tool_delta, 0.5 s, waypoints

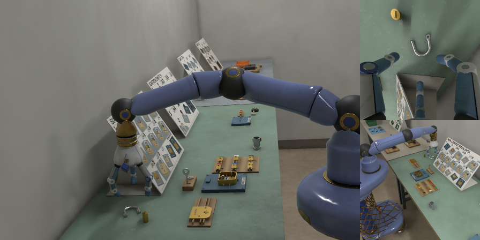R -204 549 1259, -5 99 9, -87 -9 49, 85, tips 0 -56 147, 40 23 146, -43 25 147. Base. Camera 617, -3 27 96, 99 10 0

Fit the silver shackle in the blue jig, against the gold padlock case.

R495506528508500567460t500519492i480489487m520488486 B500500500
